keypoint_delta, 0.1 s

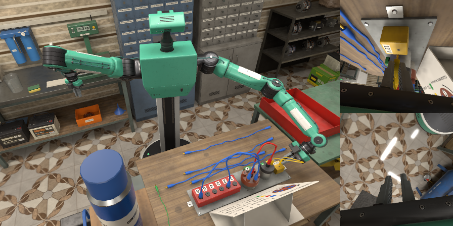R -659 887 1253, 0 100 0, 91 0 -40, 17. L 592 1033 769, -70 71 -7, 10 0 -100, 10. Base. Camera 1128, -2 65 76, 100 3 0

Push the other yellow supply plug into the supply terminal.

R500500500 L500500500499499510501499490 B500500500
